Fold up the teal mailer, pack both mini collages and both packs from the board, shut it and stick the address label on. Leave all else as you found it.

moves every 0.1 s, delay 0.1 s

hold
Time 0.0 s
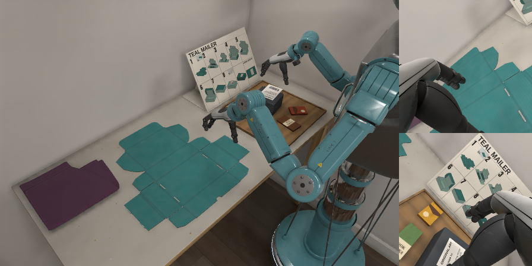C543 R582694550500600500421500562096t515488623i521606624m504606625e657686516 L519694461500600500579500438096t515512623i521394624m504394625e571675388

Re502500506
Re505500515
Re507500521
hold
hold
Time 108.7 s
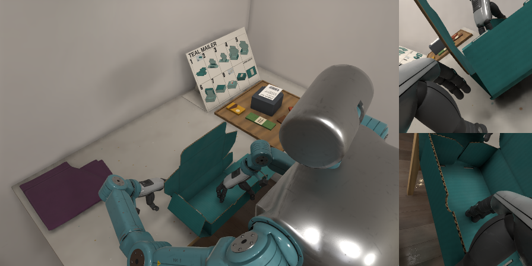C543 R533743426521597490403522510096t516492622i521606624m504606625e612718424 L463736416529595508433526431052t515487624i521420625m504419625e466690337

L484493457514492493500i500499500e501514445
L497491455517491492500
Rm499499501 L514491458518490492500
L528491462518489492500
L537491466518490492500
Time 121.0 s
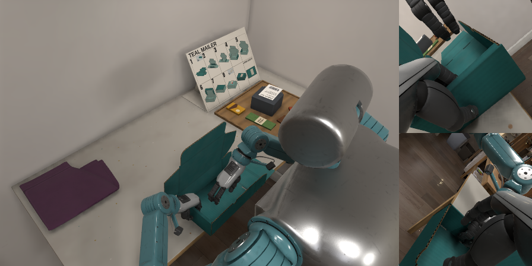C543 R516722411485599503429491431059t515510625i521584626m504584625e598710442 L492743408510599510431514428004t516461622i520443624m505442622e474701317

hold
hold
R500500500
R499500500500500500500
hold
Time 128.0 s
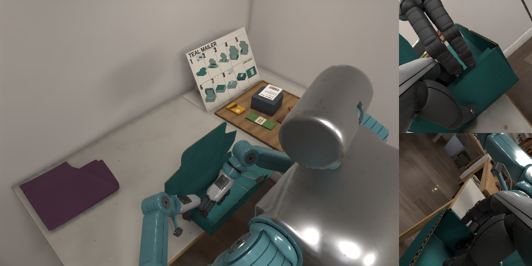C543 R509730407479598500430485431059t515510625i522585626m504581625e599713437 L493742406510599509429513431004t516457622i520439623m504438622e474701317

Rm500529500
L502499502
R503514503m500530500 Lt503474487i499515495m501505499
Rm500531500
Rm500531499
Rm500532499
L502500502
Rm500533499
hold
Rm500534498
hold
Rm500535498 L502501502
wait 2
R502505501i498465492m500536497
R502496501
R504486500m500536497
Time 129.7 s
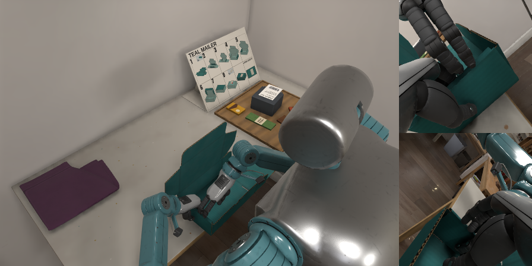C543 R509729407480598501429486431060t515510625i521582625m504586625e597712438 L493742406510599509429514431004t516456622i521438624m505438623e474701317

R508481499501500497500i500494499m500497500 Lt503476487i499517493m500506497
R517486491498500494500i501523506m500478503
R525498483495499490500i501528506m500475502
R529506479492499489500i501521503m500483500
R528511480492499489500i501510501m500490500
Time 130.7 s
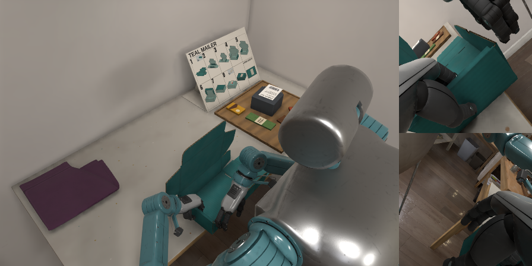C543 R524734398500600490428493430059t515510625i521584626m504584626e604714435 L494742407510599510429514431003t516456622i521438624m505438623e474701317

R493500506
R493500506
R494500506
R496500504
R497500503m498501499
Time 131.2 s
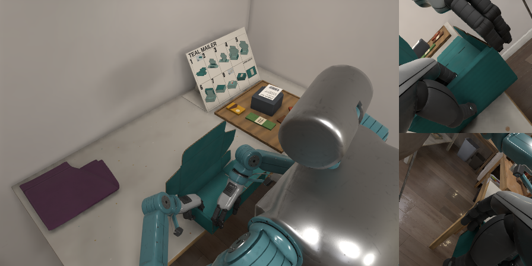C543 R522734400500599490429493430059t515510625i521584626m505584626e602714436 L494742407510599510429514431004t516456622i521438624m505438623e474701317

hold
Lt502477488m500507497
Rm497502500
hold
hold
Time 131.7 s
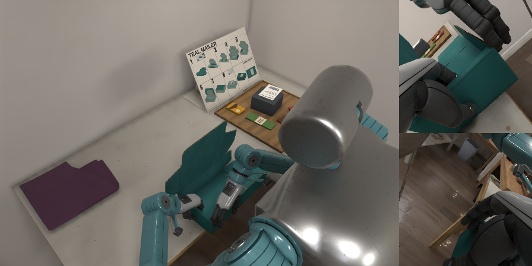C543 R522734400500600490429493430059t515510625i521584626m505584625e601714436 L493742407510599510429514431004t516456622i521438624m504438623e474701317

R506479505
R514461511500502500500
R520466529500503501500
R523483547499504502500
R525494557499504502500m501499501e540486521
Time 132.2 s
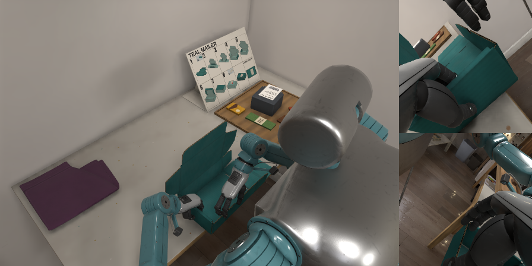C543 R527723408499600490427492432060t515510625i521584626m502585625e607710444 L493742407510599510429514431003t516456622i521438624m504438623e474701317

R525497558500504502500e540484518
R524498558500504502500m501499500e537483516
R524498558500504501500e535481515
R524498558499504502500e531481512
R524498559499504502500e526482510
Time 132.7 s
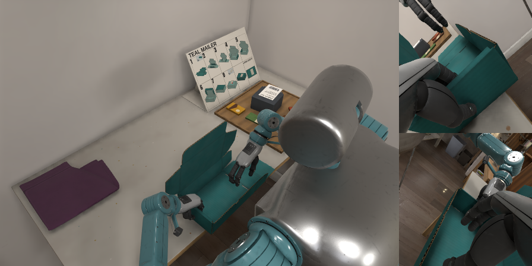C543 R540721438494599489423488437060t515510625i521584626m504584625e627701452 L493742407510599510429514431003t516456622i521438624m504438623e474701317

R522500559499503502500e518484510
R520502560498502501500e509486511
R518505561497500501500
R513508561496498502500
R500512558496495501500
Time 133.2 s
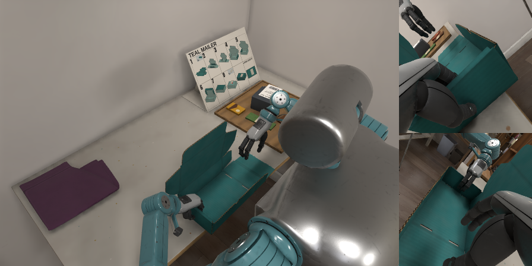C543 R551722469489598485422482440060t515510625i521584626m504584625e630694458 L493742407510599510429514431003t516456622i521438624m504438623e474701317

R487515553495494500500
R477515541496494499500
R472515528497494498500
R470515520497494497500
R464514508498493497500
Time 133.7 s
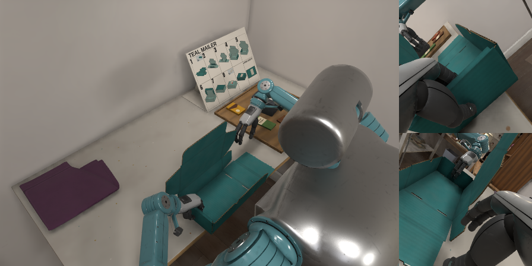C543 R543729491491596474428476435060t515510625i521584626m504584625e602687468 L494742407510599510429514431003t516456622i521438624m504438623e474701317

R456515490499491498500
R451514473500490499500 Lt503477489m500508497
R453512461501492499500
R458509454 L501504499
R462506450501498500500 L501505499
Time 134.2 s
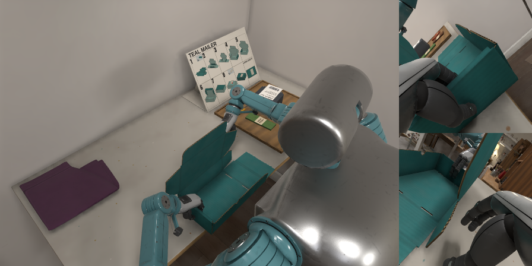C543 R521736481497596471438476426060t515510625i521584626m504584625e581686463 L494742407510599510429514431004t516456622i521438624m504438623e474701317

R473503458 L501506499
R491501474
R504501488
R509500493
R507500494
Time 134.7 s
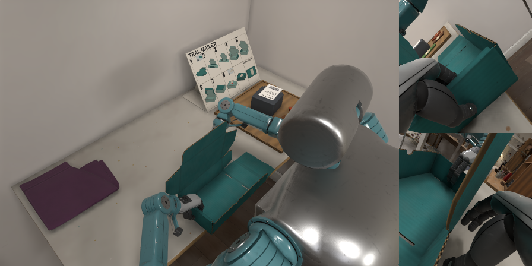C543 R513737465497596472438477425060t515510625i521584626m504584625e584694458 L494742407510599510429514431004t516456622i521438624m504438623e474701317

R505500495
R504501496i500501500
R503501497
Ri501502500
hold
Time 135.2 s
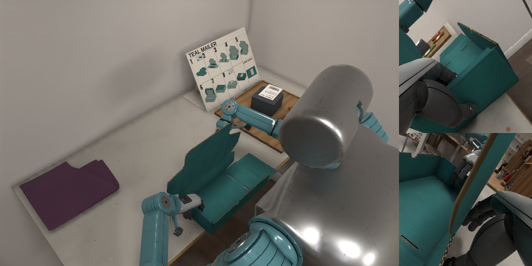C543 R516737463497596472438476425059t515510625i521583626m504584625e587696458 L494743407510599510429515431004t516456622i521438624m504438623e474701317

R500500500 Li499516494m500509496
Ri501502499
hold
R500500499500500500500
R501500498i500503500 L500507499
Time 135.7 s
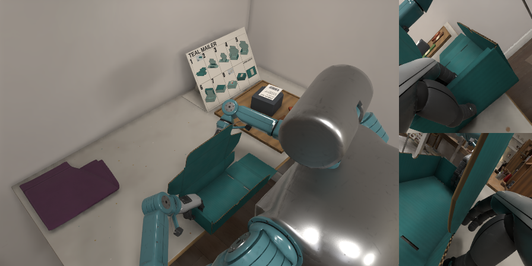C543 R516737463497596472438476425059t515510625i521584625m504584625e587696458 L494743407510599510429515432004t515456622i520438624m504438623e474701317

R502500497
R503500497 L500508499
R502500498
R502501498
Ri501502501
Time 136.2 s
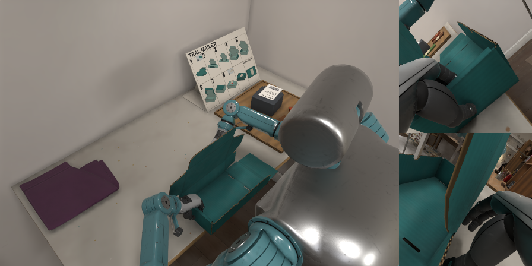C543 R517737462497596472438476425060t515510625i520584625m504584625e589697457 L494743407511599510429515432003t515456622i520438624m503438623e474701317

Ri502502501
hold
hold
R498500501t500496500i501507500m500504500
R497500503i501508499
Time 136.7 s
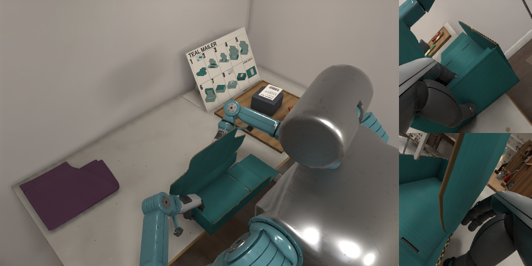C543 R517737462497596472438476425060t515510625i521584626m504584625e589697457 L494743407511599510429515432004t515456622i520438624m503438623e474701317

R495501504i501507499
R495501506i500502500
R493500507i499498500
R495500511i499497500 L499507499
R509499525500503500500i499497500 L499506499
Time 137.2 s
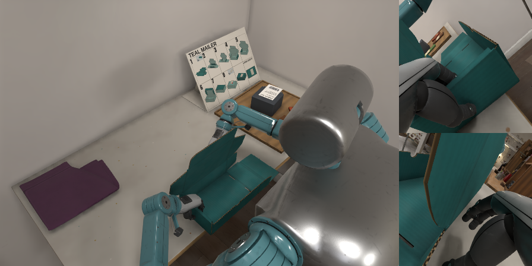C543 R515737465497596472438476425068t515506625i522590625m504588625e584694458 L494743407511599510429515432004t515456622i520438624m503437623e474701317

R526498540500506500500 L499505499
R538495547500506500500 Lt503478489m501510495
R542493545500505500500
R546490539500506500500 L499505499
R548488532501508500500
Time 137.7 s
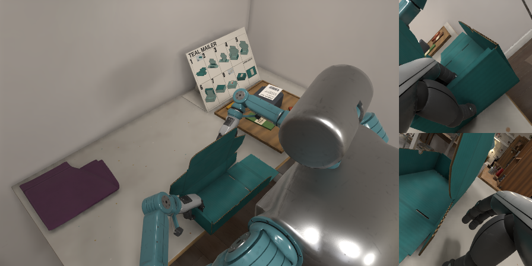C543 R531735485494596472432475431068t515506625i521588625m504588625e595689466 L494743407511599510429515432004t515456622i520438624m504437622e474701317

R546485512502508500500e554505502
R542483492504508500500
R538482475504508501500
R536480463504508502500
R524483453503507501500
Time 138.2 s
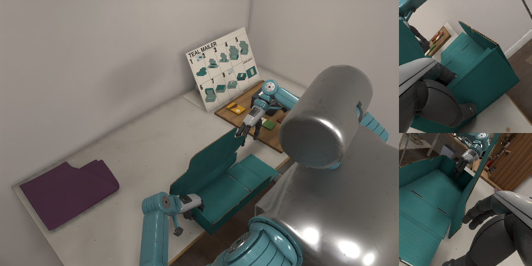C543 R553726484489597479423479440068t515506625i521588625m504588625e627692460 L494743407511599510429515432004t515456622i520438624m504437622e474702317

R505488445501506500500
R490493441499505500500
R483495441498504501500
R481496441498503501500
R480496442498504500500
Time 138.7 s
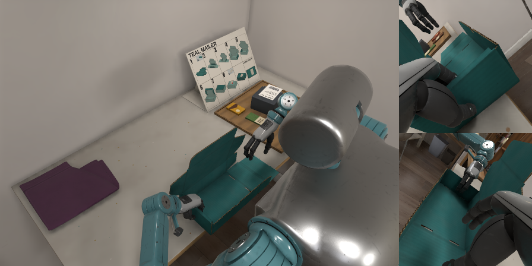C543 R552721455487598482417479448068t515506625i521588625m504588625e639696450 L494743407511599510429515432004t515456622i520438624m504437622e474702317

R480496443498504500500e492517484
R478496444498504501500e486520483
R475496445498503501500e478521484
R471497448499503500500e469523484
R467499450499502500500e461524482
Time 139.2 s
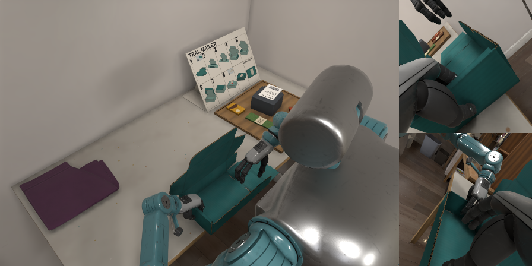C543 R541719426486597481414478454068t515506625i521588625m504588625e630707442 L494743407511599510429514432004t515456622i520438624m504437622e474701317

R463502452e456523479
R461503453e454520476
R461504453e454517474 Lt504479489
R469508463500502502500
R484515482500505504500
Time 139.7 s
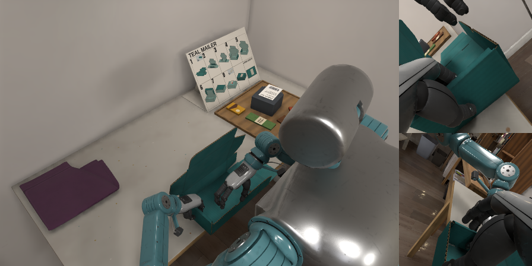C543 R521720401486597481413478455068t515506625i521588625m504588625e608716430 L494743407511599510429514432004t515456622i520438624m504437622e474701318

R495520497500506505500
R499521503501506504500
R498516503501505503500
hold
hold
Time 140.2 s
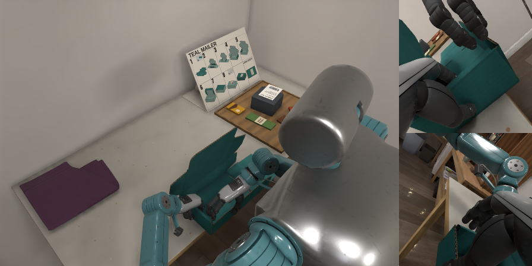C543 R518728399478596483411473463068t515506625i521588625m504588625e615717425 L494743407511599510429515432004t515456622i520438624m504437622e474701317

hold
R500501500
hold
R498502500501501500500
R496503500501502500500
R494503502501502501500 Lt504479490m501511494
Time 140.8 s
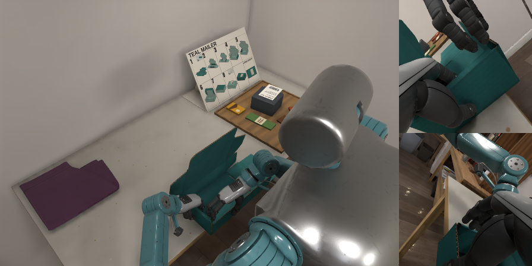C543 R518729399477596484411473464068t515506625i521588625m504588625e614718424 L494743407511599510429514432004t515456622i520438624m504437622e474701317

R493502505
R493501507
R494501506
R496501504
R498502503t497501500
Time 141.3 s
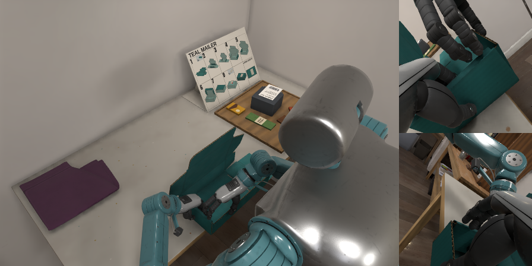C543 R515730402476596485410473465069t518504625i521588625m504588625e613718425 L494743407510599510429514431004t516456622i520438624m505438622e474701318

R499505502t496502500
R500508502
R501510502
R501512503500500499500t495503500m501501501
R501514503
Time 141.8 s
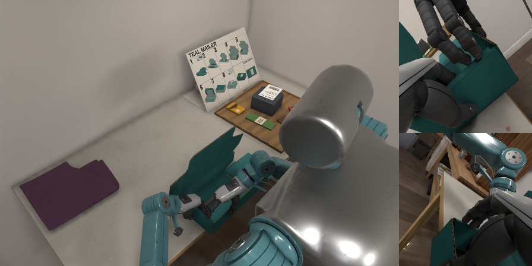C543 R515731402475596485411471466069t517504625i521588625m504589624e615717425 L494743407510599510429514431004t516456622i520438624m505438622e474701318

R501515503t494503499
Ri500499500
R501514502m499498502
hold
Rt495500500i500498500
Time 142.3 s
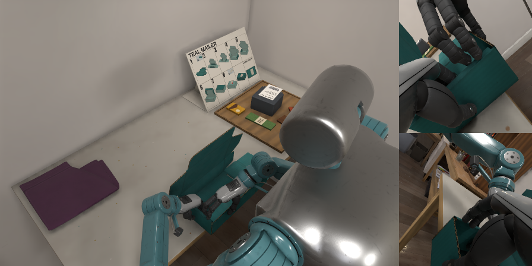C543 R515732402473595484411469466069t516506624i521590625m505590624e616717425 L494743407510599510429514431004t516456622i520438624m505438622e474701318

Rt495500500i500497500m499497503
Rm499496503 Lt502486494i500512496m500508496
Rt495500500 Lt502490496i500509497m500506497
Lt501492497i501507498m499504498
Ri499497501 Lt501494498i500505499m500503499
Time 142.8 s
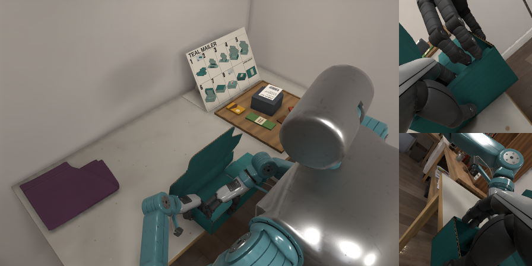C543 R515732402472595484411468466069t515506624i521589625m505590625e616717425 L494743407510599510429514431005t516457622i521438624m504437622e474701318

Rm499496503 L500505499t501495499i500504499m500502500
Rt496500500 Lt501496499i500504499m500502500
L500506500i500504499m500502500
Ri500498500m499496502
Rt497499500 Li500503500m500501500
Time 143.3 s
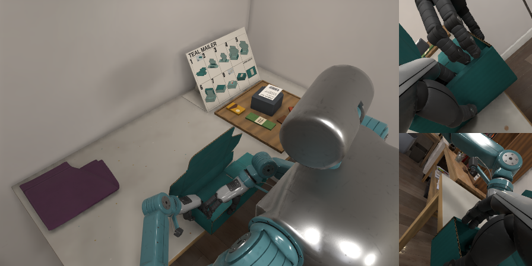C543 R515731402472595484412468466068t514506625i521588626m504589626e616717425 L494744407510599510429514431006t516458623i521437624m504437623e474702317

Rt499500500i500501500m499497501 L500504500t501496499
Rt501505500i500499500m499498500
Rt501508500i500497500m500497500
Rt501508500i500496500m500496500 Lm500502500
Rt500505500
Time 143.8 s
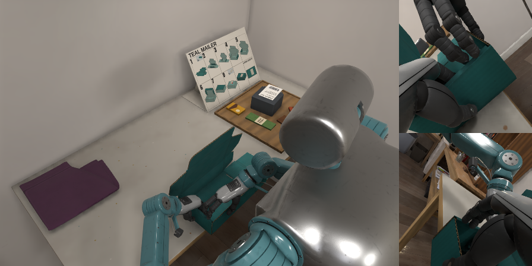C543 R515732403472595484412468466065t516510625i521589626m505590624e616717425 L494744407510599510429514431006t516458623i521437625m504437623e474702317

Rt499502500m499497501
Rt499499500i500497500
R501514501t499498500i500498500m499498501
R501516502
R501517502t499498500
R501518502i500498500
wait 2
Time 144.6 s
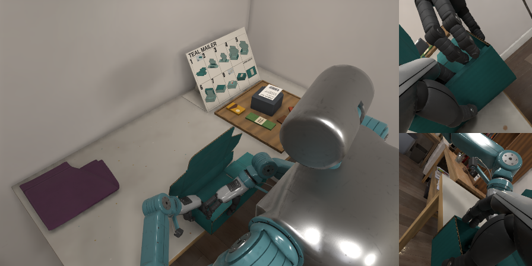C543 R515732403471594484412467466068t516508625i521590625m505591624e617717425 L494744407510599510429514431006t516458623i521437625m504437623e474702317

hold
L500502500t500498500i500502500m500501500
L500501500t500499500i500500501m500500501
Lt500501500i500499500m500499500
Lt500502500i500498500m500498500
L499500501i500497499m500497499
L499499501t500503500i500497500m500497500
Lt500510501i500496500m500495501
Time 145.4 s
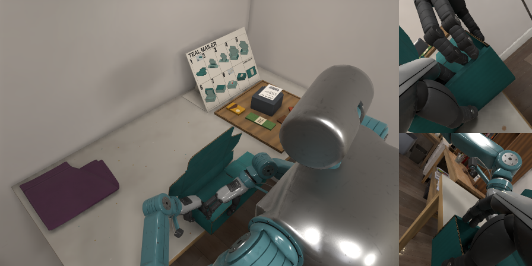C543 R515732403471594484412467466069t516508625i522591625m505591624e617717425 L494744407510599509429514431011t515460624i521434625m504434623e474702317

L499499501t500511500i500498500m500497501
Lt500509500i500501500m500499501
Lt500505500i500501500m500502501
hold
Lt500502500
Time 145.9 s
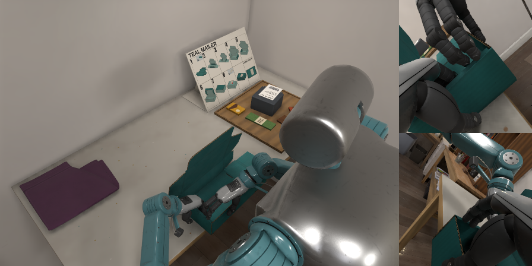C543 R515732403471594484412467466069t516508625i522591625m505591624e617717425 L494743407510599509429514431025t515472624i521433625m504432625e474702317

hold
R501513501
R500508501
R499504500
R498501500 L499500500
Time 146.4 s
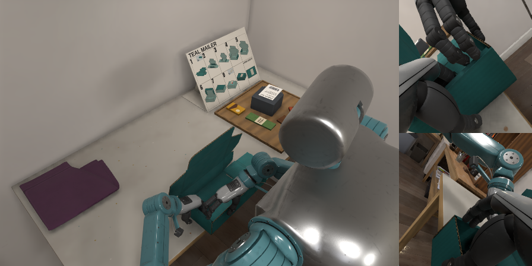C543 R515732403473595484411469466068t516507625i521590625m505590624e617717425 L494743407510599509429514431026t515474624i521433625m504433625e474702317

R502491504502498496500t499501500
R508475512503496497500e489496516
R513471524505491497500t499500500e491490530
R516483537508486496500t499498499i500501500m500501500e496482542
R518494547510482496500t500498500e502476547
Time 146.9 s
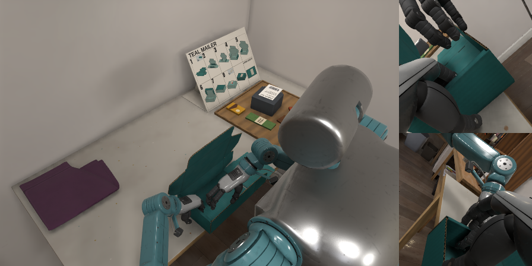C543 R520723412480597489415477453066t515507625i521588625m504588625e613713437 L494743407510599509429514431026t515474624i521433625m504433625e474701317

R519498550510480496500e505475544
R515498539508484497500t500499500
R507499520
R501500505501498499500
hold
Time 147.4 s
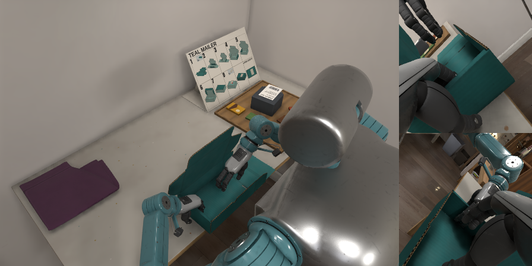C543 R526722428485599496426486434069t515505624i521588625m504589625e614705450 L494743407510599509429514431026t515474624i521433625m504433625e474702317

hold
R512501506499506499500t500497500i500503500m500503500 L500486500t500503501i500496500m500496500
R524502512499512499500t500492500i500508500m500508500 L500471500t500509501i500491500m500491500
R530502516499514499500 L500464500t500514500i500486500m500486500
R530501516498514498500 L502465501499499501500t500517500i500484500m500484500
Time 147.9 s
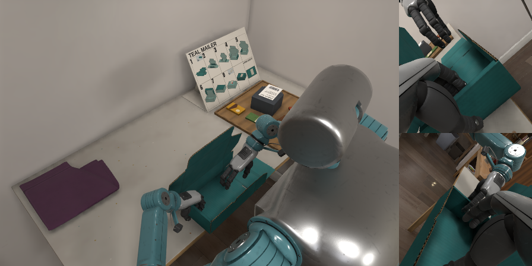C543 R534723432486599497418486444082t515499624i521595625m504595625e625704449 L494734407510599510429514431043t515482625i521424625m504424625e472699318

R529501516498514498500 L509472506498496502500t500518500i500483500m500483500
R529502515498515498500e538489490 L518480511496492503500t500516500i500485500m500485500
R529502515498515498500 L518489511496493502500
R527505515499514498500 L512496507498495502500
R517522509500509499500 L508500505499496501500
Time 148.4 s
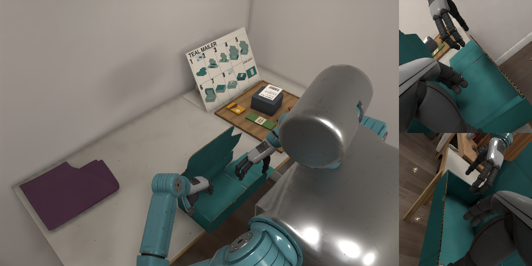C543 R549724440488599496406488468084t515497624i521596625m504596625e645697444 L500725410505600505435507424084t515503625i521404626m504404626e471698324

R508540502500503499500 L508500505499497501500
R506546495 L509500505498497501500
R509540491e510505479 L508500505498497501500
R511523490e511501482 L508500505498496501500
R508506492e508498491 L508500505499497502500
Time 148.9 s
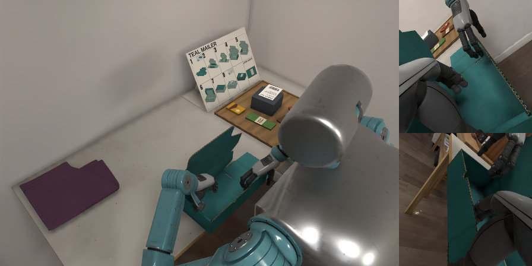C543 R554742437489599496405488471085t515497624i521596625m504596625e651699434 L504725413503600503440504420084t515503624i521404625m504404625e472699328

R497488502e498499505 L508500505499498501500
R488474512e488501517 L507500505
R488461512 L507501506500499500500
R495454509 L507501506500499501500
R509461517500498500500 L508500505
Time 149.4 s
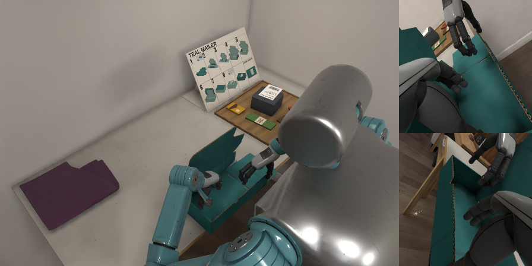C543 R551727441489599497405489470085t515497624i521596625m504596625e647697442 L508725416502600502442502418084t515503624i521404625m504404625e474700331

R520473530499496501500e515475515 L507500505499499500500
R526482538499496501500e519475509 L507501506
R528484541499495501500e516478506 L507501506
R528485542500495500500
R526486539500495500500 L501500501
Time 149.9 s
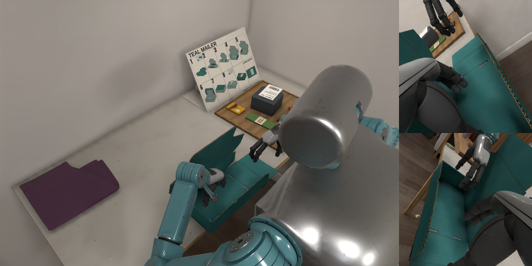C543 R564716459488599495408487463085t515497624i521596625m504596625e655685447 L511725418502600501443502418084t515503624i521404625m504404625e476700335

R517491524
R507497509500499500500
hold
hold
hold
hold
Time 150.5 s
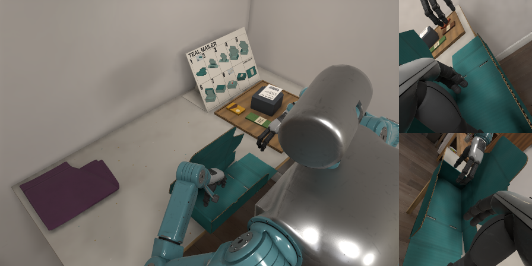C543 R568714465487599495409486461085t515497624i521596625m504596625e656683448 L511725418502600501443502418084t515503624i521404625m504404625e476701335

hold
L501500500
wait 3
L512509500500511500500
L523520499500521500500
L523531497500518500500
L515536494500509500500
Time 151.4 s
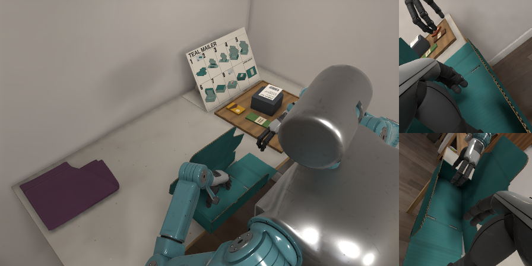C543 R568714465487599495409486461085t515497624i521596625m504596625e656683448 L517730418502600501429501430084t515503625i521404625m504404625e478702337

L511527491
L509512490
L510502490
L509500490
L506500493
